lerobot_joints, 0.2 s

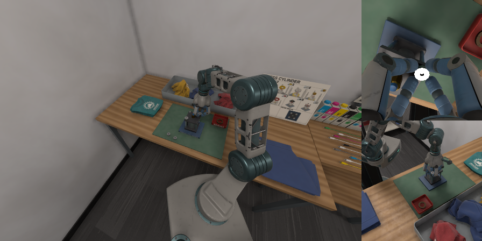R joints 58 -68 22 94 0 64 152, 545 -78 152, 0 0 -100, -80 -60 0, 25, tips 0 -22 157, 22 0 157, 0 22 157, -22 0 157. Torso joints 586. Base. Camera 16 149 734, 64 -12 -76, -18 -98 0
{"j1.pos": 58.5, "j2.pos": -67.6, "j3.pos": 21.9, "j4.pos": 94.3, "j5.pos": 0.3, "j6.pos": 64.1, "j7.pos": 151.7, "grip.pos": 15, "thumb_x.pos": 0.0, "thumb_y.pos": -21.6, "thumb_z.pos": 156.8, "index_x.pos": 21.6, "index_y.pos": 0.0, "index_z.pos": 157.1, "middle_x.pos": 0.0, "middle_y.pos": 22.1, "middle_z.pos": 156.9, "ring_x.pos": -21.9, "ring_y.pos": 0.0, "ring_z.pos": 156.9, "t1.pos": 585.7, "forward.pos": 0.0, "left.pos": 0.0, "turn_left.pos": 0.0}

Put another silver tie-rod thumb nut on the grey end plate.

{"j1.pos": 58.5, "j2.pos": -67.6, "j3.pos": 21.9, "j4.pos": 94.3, "j5.pos": 0.2, "j6.pos": 64.1, "j7.pos": 151.7, "grip.pos": 19, "thumb_x.pos": 0.0, "thumb_y.pos": -24.5, "thumb_z.pos": 156.8, "index_x.pos": 24.5, "index_y.pos": 0.0, "index_z.pos": 157.1, "middle_x.pos": 0.0, "middle_y.pos": 24.7, "middle_z.pos": 156.9, "ring_x.pos": -24.7, "ring_y.pos": 0.0, "ring_z.pos": 156.9, "t1.pos": 585.8, "forward.pos": 0.0, "left.pos": 0.0, "turn_left.pos": 0.0}
